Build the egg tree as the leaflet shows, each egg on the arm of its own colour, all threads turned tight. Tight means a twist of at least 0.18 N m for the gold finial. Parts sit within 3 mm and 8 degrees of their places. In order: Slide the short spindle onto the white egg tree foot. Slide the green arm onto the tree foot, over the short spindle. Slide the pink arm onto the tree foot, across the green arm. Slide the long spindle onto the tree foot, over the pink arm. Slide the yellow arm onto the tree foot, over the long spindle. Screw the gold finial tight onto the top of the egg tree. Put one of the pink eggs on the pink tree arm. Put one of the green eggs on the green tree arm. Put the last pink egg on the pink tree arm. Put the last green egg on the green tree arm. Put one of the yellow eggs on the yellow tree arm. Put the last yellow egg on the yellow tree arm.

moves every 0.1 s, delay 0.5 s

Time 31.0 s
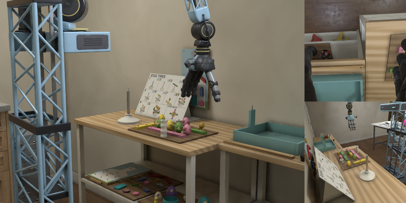C509 R554568692499600500441499581152t500408676i530590678m500590678r470590678e512391680

hold
R499497504500501500500t500503500i500497500m500497500r500497500
R498492511500502500500t500507500i500493500m500493500r500493500
R497492523500504500500t500510500i500490500m500490500r500490500
R495497537500506500500t500511499i500490499m500490499r500490499
R494504547500508500500t500509499i500490499m500490499r500490499
R494509551500509500500t500508500i500490500m500490500r500490500
R493512552500509500500t500507500i500489500m500489500r500489500
R493514552500509500500t500506500i500489500m500489500r500489500
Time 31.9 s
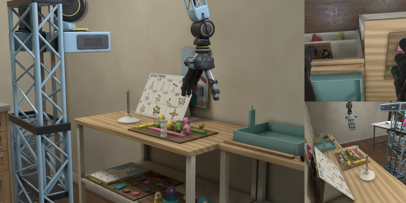C509 R553566695499600500443499582149t500413677i530585679m500585679r470585679e511390681

R494515552500508500500t500507500i500488500m500488500r500488500
R494516552500508500500t500507499i500489500m500489500r500489500
R494516552501509499500t500508499i500488500m500488500r500488500
R493517551501509499500t500509500i500488500m500488500r500488500
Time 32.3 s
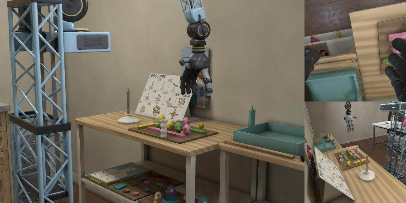C509 R551568714499600500453500588125t500423676i530572678m500572678r470572678e510391695

R493517550500509500500t500509500i500488500m500488500r500488500e492519543
R493518550500508500500t500510500i500488500m500488500r500488500e490520544
R494518551500508499500t500511500i500488500m500488500r500488500
R494519550501509499500t500511500i500488500m500488500r500488500
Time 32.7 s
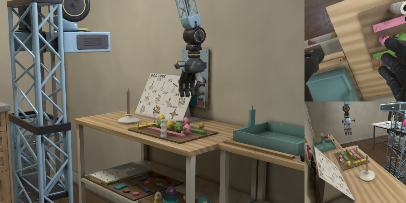C509 R548574736499600500465500594104t500431676i530558678m500558678r470558678e509397713

R493519550501509500500t500510500i500495500m500495500r500495500
R494520549501508500500t500511500i500495500m500495500r500495500
R494520550500508499500t500511500i500497500m500497500r500497500
R493521550500509499500t500512500
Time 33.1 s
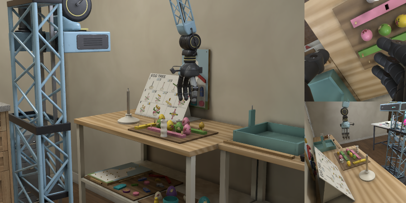C509 R545582757499600500477500597080t500441676i530544678m500544678r470544678e506405731

R493521549501509500500t500502500
R494521548501508500500t500508498i500495499m500495499r500495499
R494522548501508499500t500502500i500499500m500499500r500499500
R493523549501508499500
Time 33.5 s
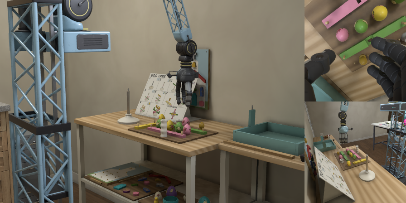C509 R543590778499600500489500599060t500453676i530536678m500536678r470536678e502415746

R493524546500508499500t500506500i500498500m500498500r500498500
R495524541500507500500t500501500i500501500m500502500r500502500
R496521533501505500500t500502500e487531519
R498517522501504499500i500502500m500502500r500502500e490523513
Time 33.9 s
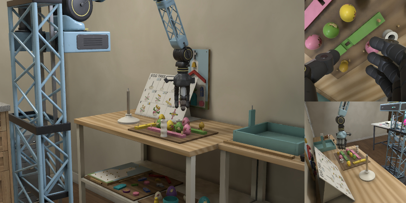C509 R540599798499600500502500600048t500461675i530532678m500532678r470532678e496427760

R499511511
R500505503
hold
R500500499
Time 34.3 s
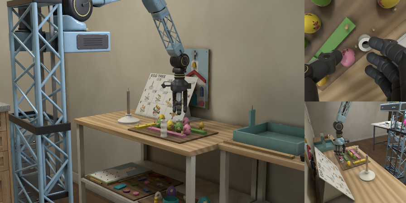C509 R537609817499600499513501599045t500464676i530532678m500532678r470532678e490442772

hold
R500506500
R502515500
R502523499
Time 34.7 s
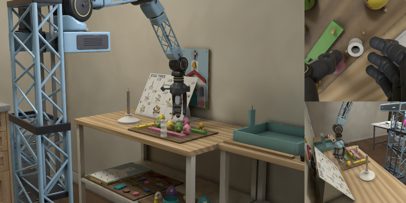C509 R537613821500600499516501599046t500464676i530533678m500533678r470533678e487449775

R502525500
R500519500t500503500i500496500m500497500r500497500
R500510501t500505500i500495500m500495500r500495500
R500504500
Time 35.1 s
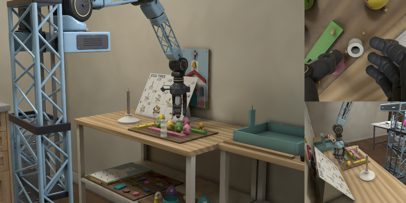C509 R537615821500600500516500599046t500464676i530533678m500533678r470533678e487450775

Rt500505500i500495500m500495500r500495500
Rt500504500i500496500m500496500r500496500
Ri500499500m500499500r500499500
Rt500499500
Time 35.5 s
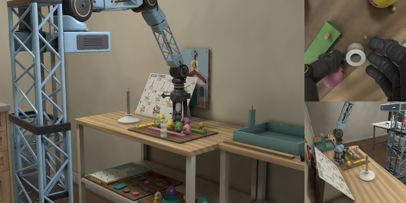C509 R538624821500600499516501599044t500465676i530532678m500532678r470532678e489459776

R500499500t500501500i500500501r500500501
Rt500504499i500497500m500497500r500497500
R499493500t500509498i500495499m500495499r500495499
R499484500t500510497i500494498m500494499r500494498
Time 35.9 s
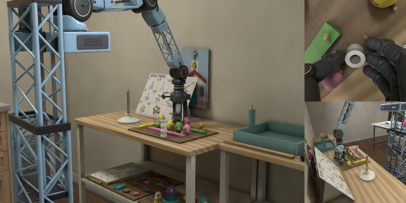C509 R538624821500600500516500599033t500470676i530526678m500527678r470527678e489460776

R493473503t500507498i500497499r500497499
R483465507500501500500t500505499i500498500
R472461513t500502500i500500501m500494499
R465462517500501500500t500501501i500501501m500495499r500501501
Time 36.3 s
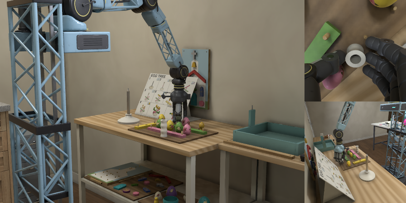C509 R538624821500600500516500599032t500472675i530525678m500527678r470526678e489459776

R461464519500501501500t500500501i500502500r500502501
R460466519499502501500m500496499e464470510
R459467519t500500499
R458468520499501500500i500501500m500497499r500501500
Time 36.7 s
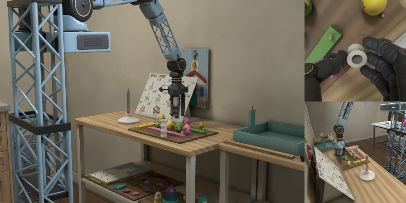C509 R533612823500600500517500599030t500475675i530521677m500528679r470522677e486450776

R458470520500501500500
R457471520500502501500r500501500
R456472521500502501500
R456472521t500503500
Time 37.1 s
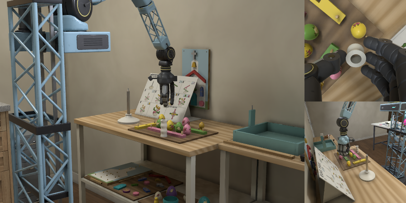C509 R515596832500600500519500598032t500472676i530523677m500527679r470524678e469432780

R455474520499501500500m500497499r500499499
R456474521500502500500t500504499i500499500
R456478521t500503499r500499500e463489503
R457481521500501500500t500502499i500500501
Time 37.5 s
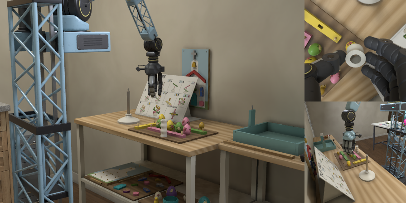C509 R499585839500600500521500598032t500472676i530523677m500527678r470524678e459424782

R464489516499501500500t500501500r500501501
R475497512i500501500
R488502506500501501500
R496502502t500501500m500497500
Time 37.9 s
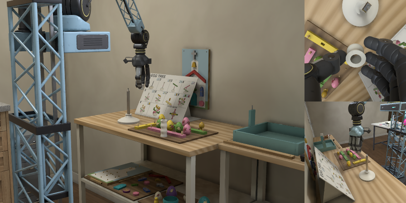C509 R481574848500600500523500597031t500473676i530523677m500527678r470523677e444417783

Rm500498500
Rt500501500
Rr500501500
R497503501501500500500i500501500
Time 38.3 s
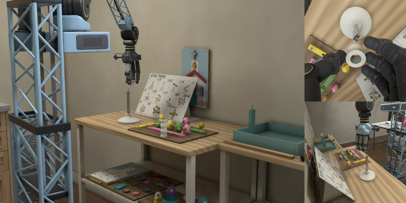C509 R467570854500600500524500597032t500472676i530523678m500527678r470524678e432415784

R491507502
R489512502501500499500
R494516501
R499515500
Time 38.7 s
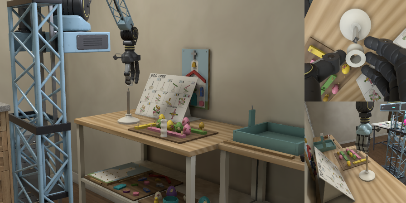C509 R467571854500600500524500597032t500472676i530524678m500527679r470524678e432416784

R501511500
R500507500
R500506499
R500506500
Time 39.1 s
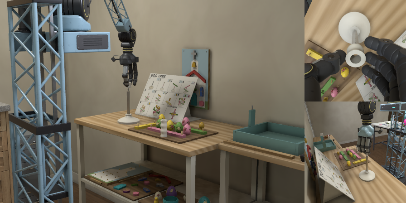C509 R464574855501600501524499597032t500472676i530525678m500527679r470525678e431417785

R501507500
R500510500
R500516500
R499523500499500496500
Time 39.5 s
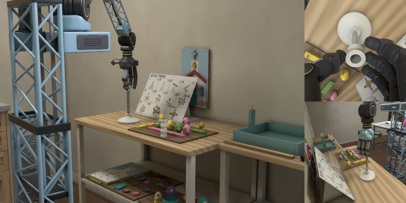C509 R464579855501600501524499597032t500472676i530525678m500527679r470525678e431420787

R498527500498500490500
R495529501497500485500
R495530501496500482500
R496531501495500480500
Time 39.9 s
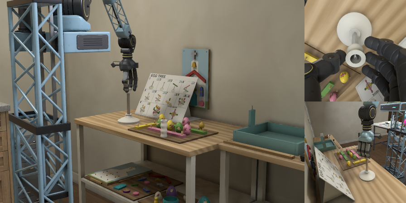C509 R464583855501600501524499597032t500472676i530525678m500527679r470525678e431423788

R496532501495500480500
R495530501496500481500
R497527501497500482500
R498522501497500486500e458551495
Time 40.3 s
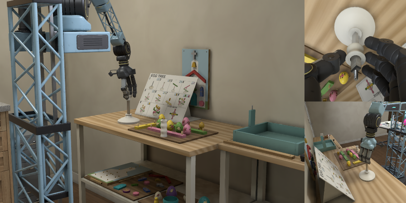C509 R463594855515599497524499597032t500472676i530525678m500527679r470525678e421433793

R498518501498500491500
R499513500500499495500
R500510499
R500506499
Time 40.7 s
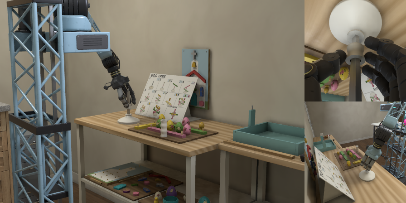C509 R463608855542590490525499597032t500472676i530525678m500527679r470525678e391461796

R500503500
hold
hold
Rt500501500m500499500
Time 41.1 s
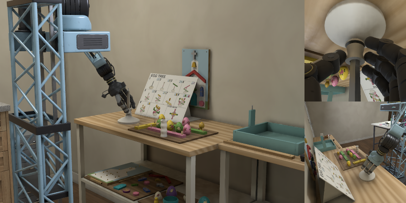C509 R463614855550586489524499597032t500472676i530525678m500527679r470525678e384471794

R500499500t500501500
R500498500t500499500m500501500
Ri500501500r500501500
R501498500t500499500i500502500m500502500r500502500
Rt500498500
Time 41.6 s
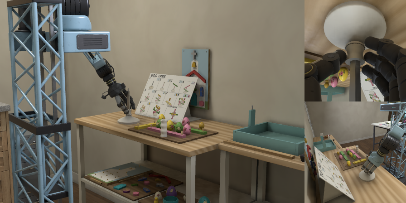C509 R462615855550586489524498597032t500472676i530525678m500527679r470525678e384473794

Rt500496500i500504500m500504500r500504500
R500500499t500493500i500507500m500506500r500507500
Rt500495499
Rm500503499
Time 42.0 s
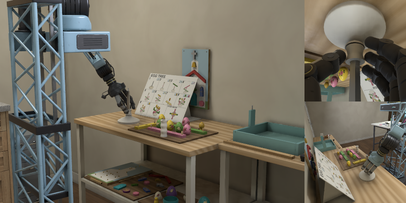C509 R462614855550586489524498597034t500471676i530525678m500528679r470525678e384472794

hold
R500495499500500502500i500501500
R501485499501500504500
R503474500502500509500e518460502
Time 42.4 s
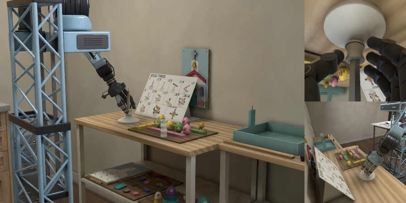C509 R463614855550586489524498597043t500466677i530530678m500532679r470531678e384472794

R503467499504500516500e530446502
R505463498505500521500e543438500
R506459498505500524500e556436497
R506457498506500525500e563439493
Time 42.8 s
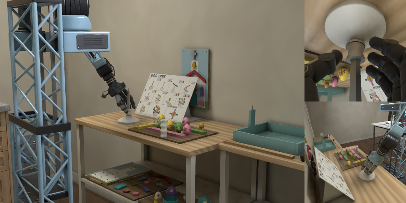C509 R462613855549587489524499597046t500464676i530533678m500534678r470533678e384471794

R505454499505500522500e561443488
R504453499504500516500
R506454496502497509500
R510460490500492504500i500499500r500499500
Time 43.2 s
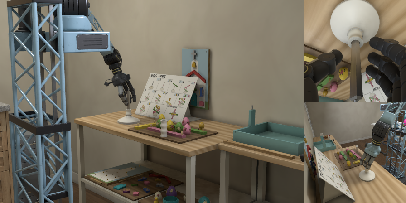C509 R463600855528596495524498597046t500464676i530533678m500534678r470533678e395451795

R523475480499483501500t500504500i500496500m500496500r500496500
R536492471499474500500
R543505464499469500500t500504500m500496500e546488489
R544510463499468500500t500503500m500499500r500498500e548492488
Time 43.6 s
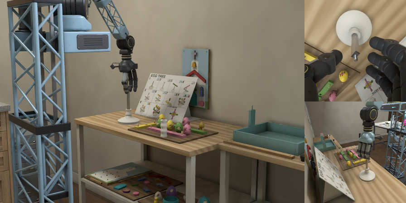C509 R464581855502600502524498597047t500464676i530533678m500534678r470533678e417428791

R541512464499468500500t500500501r500499500e549496487
R541513464499469500500t500501500m500499500r500499500
R542515464499469499500r500501500
R543515465499469499500r500500501
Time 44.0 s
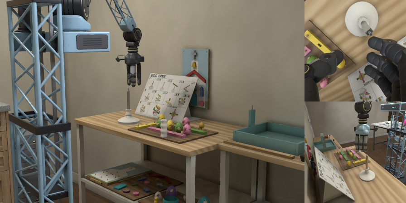C509 R475573846501600502495498600041t500467676i530530678m500531678r470530678e429415785

R541517465499469500500r500501500
R541517465500469500500r500499500
R541518464500469500500
R541517465500470499500e545510478
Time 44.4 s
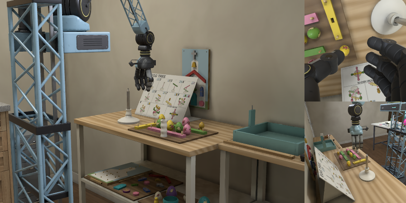C509 R492578831500600501451499587039t500468676i530529678m500530678r470529678e449413779

R540518465500470499500e543512478
R540519466499470500500
R541520465499470500500
R541520465500470500500
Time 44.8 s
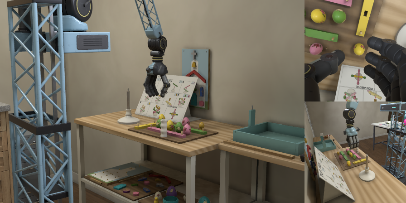C509 R512586815500600501415500552037t500469676i530529678m500529678r470529678e476416769

R540520466500470499500
R539521466500470499500
R539522466500470500500e537522468
R539523466500471500500e536524466
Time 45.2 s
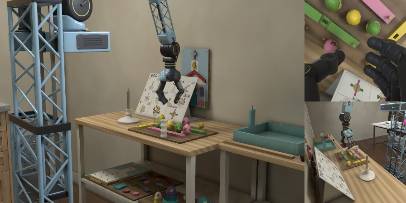C509 R526593802500600500401500517037t500469676i530529678m500529678r470529678e490420762

R537524468500473500500e536527462
R533524471500475500500e538530454
R525521478500481499500e531527459
R517517485500488499500e521522471
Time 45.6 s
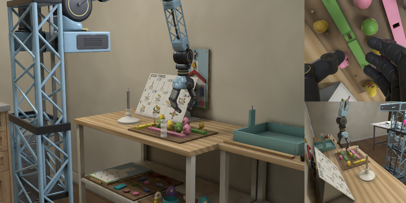C509 R543602788500600500404500473037t500469676i530529678m500529678r470529678e508428748

R507511493500494499500e511514485
Re504505494
hold
hold
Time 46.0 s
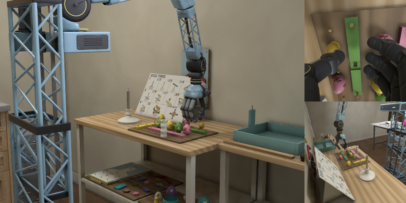C509 R558612776499600500421499439037t500469676i530529678m500529678r470529678e523439732

R500510502500500500500
R500521504e505522500
R499527504e506527499
R500524502t500501500i500499500m500499500r500498500e504523500
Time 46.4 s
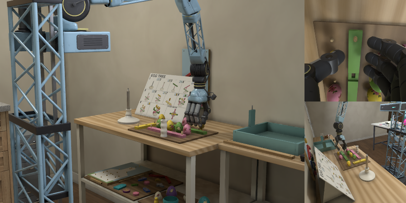C509 R561615773500600500426500433037t500469676i530529678m500529678r470529678e529446724

R500516499t500504500i500496500m500496500r500495500e501514502
R500507500r500495500e500506502
Rt500504500i500496500m500496500r500495500e499501502
Rt500504500i500496500m500496500r500495500
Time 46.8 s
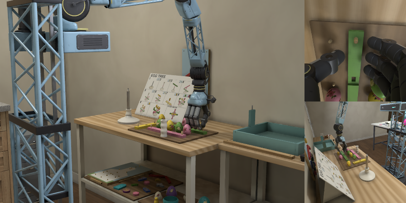C509 R561621774500600500426500433037t500469676i530529678m500529678r470529678e530450724

Rt500504500i500496500m500496500
Rt500501500i500496500m500496500
Rt500499500i500501500m500501500r500494500
R500502500t500507498i500497499m500497499r500496499
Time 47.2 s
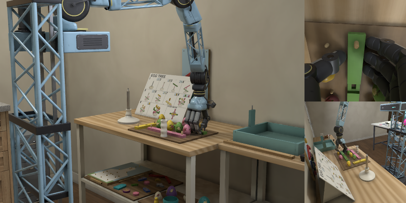C509 R560626774500600500426500432031t500472676i530526678m500526678r470527678e531456724

Rt500515495i500494498m500494498r500492498
R501501501t500518493i500491497m500491497r500491497
R501500501t500515495
Rt500513496
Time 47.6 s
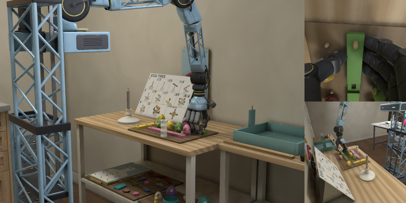C509 R560626774499600500426500432027t500473676i530523678m500523678r470527678e531456723

R500498500
R499489500t500514495m500491497
R497479500500500500500
R490467503
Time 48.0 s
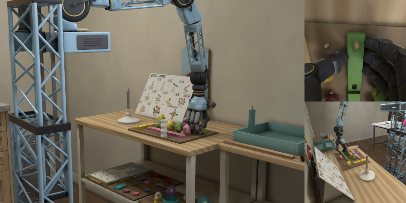C509 R561626774500600500426500432025t500476675i530523678m500524678r470525678e531456723

R479461505
R469459510
R461462512
R457465515
